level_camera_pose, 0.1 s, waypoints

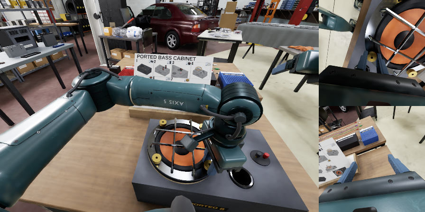R 421 167 382, 24 56 79, 95 2 -31, 90. L 137 344 181, 0 100 0, -8 0 100, 24. Base. Head 9 38. Camera 543, 0 61 79, 100 0 0
R605542345524556579595502469090 L534586295500600500492500600024 B500500500 E500500

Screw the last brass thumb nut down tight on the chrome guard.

L534586295500600500491500600034
